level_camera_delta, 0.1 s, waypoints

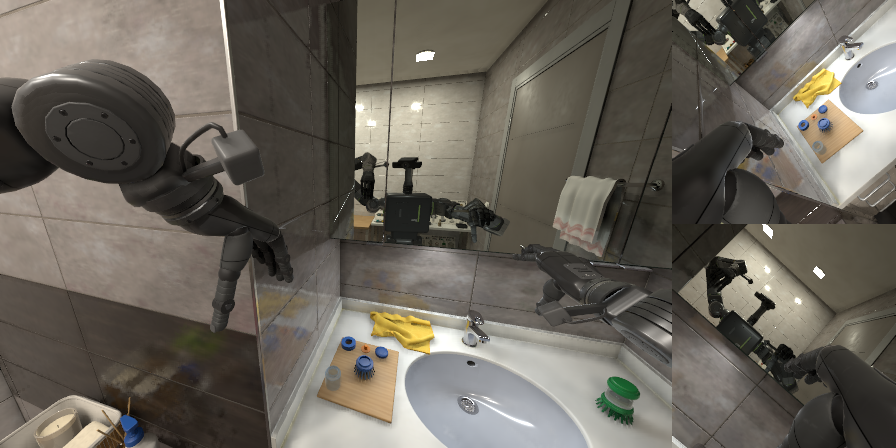R 420 245 439, 17 68 72, 3 -73 68, 96, tips 15 -12 123, 21 106 124, 4 106 125, -13 107 122, -28 104 102. L -103 163 265, 0 100 0, -42 0 -91, 96, tips 15 12 123, 21 -106 124, 4 -106 125, -13 -107 122, -28 -104 102. Base. Head 25 14. Camera 642, 0 25 97, 100 0 0

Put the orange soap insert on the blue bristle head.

R503561490479509518500t500500500i500500500m500500500r500500500l500500500 L499500500500500500500
